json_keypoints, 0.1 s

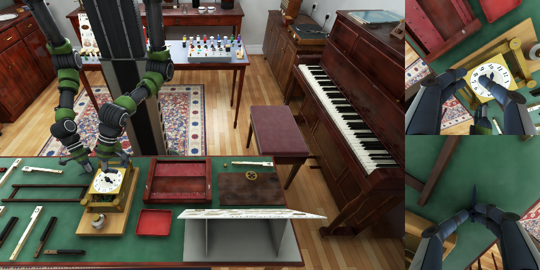R 373 -142 817, -3 -3 -100, -77 -64 4, 11, tips 0 -16 145, 12 13 146, -12 12 146. L 471 70 968, -4 4 -100, 79 -62 -6, 20, tips 0 19 145, 12 -18 146, -12 -18 147. Base. Camera 980 401 1655, -71 0 -71, 1 100 -1
{"right": {"points": [376.0, -138.3, 937.1, 384.6, -131.6, 816.6, 360.6, -151.6, 817.9], "thumb": [0.0, -15.6, 145.0], "index": [11.5, 13.0, 146.4], "middle": [-11.5, 12.4, 146.2]}, "left": {"points": [476.3, 64.8, 1087.8, 487.0, 57.1, 966.8, 455.2, 82.0, 969.2], "thumb": [0.0, 19.4, 145.1], "index": [11.5, -18.0, 146.4], "middle": [-11.5, -18.3, 146.8]}, "base": [0.0, 0.0, 0.000]}

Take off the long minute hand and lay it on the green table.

{"right": {"points": [376.1, -137.6, 937.8, 387.3, -128.7, 817.2, 358.1, -153.0, 818.6], "thumb": [0.0, -19.6, 145.0], "index": [11.5, 18.0, 146.4], "middle": [-11.5, 17.5, 146.2]}, "left": {"points": [489.4, 11.9, 1077.0, 501.5, 2.6, 956.3, 469.0, 27.0, 958.0], "thumb": [0.0, 19.4, 145.0], "index": [11.5, -17.9, 146.4], "middle": [-11.5, -18.6, 146.8]}, "base": [0.0, 0.1, 0.000]}
